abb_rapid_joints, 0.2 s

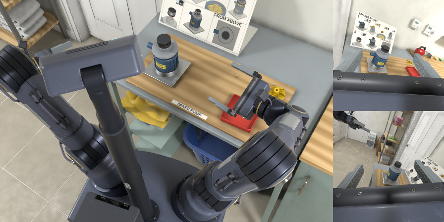R joints 19 -9 -7 132 69 79 25, 330 -140 362, 37 92 -7, 85 -31 42, 110. L joints 67 2 -1 117 72 91 63, 350 385 327, 82 -57 -7, -51 -78 36, 110. Torso joints 567. Camera -342 -284 1244, 50 26 -83, 35 -93 -8
T_ROB_R: MoveAbsJ [19.4,-8.8,-7.0,132.2,68.8,79.2,25.3], vmax, fine, tool0;
T_ROB_R: g_MoveTo 110.0;
T_ROB_L: MoveAbsJ [67.3,1.7,-0.6,117.5,72.1,91.0,63.3], vmax, fine, tool0;
T_ROB_L: g_MoveTo 110.0;
Set_torso [566.8];

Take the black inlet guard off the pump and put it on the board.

T_ROB_R: MoveAbsJ [19.4,-8.9,-6.9,132.1,68.8,79.1,25.4], vmax, fine, tool0;
T_ROB_L: MoveAbsJ [64.1,0.4,1.9,118.4,72.1,83.9,63.9], vmax, fine, tool0;
T_ROB_L: g_MoveTo 96.0;
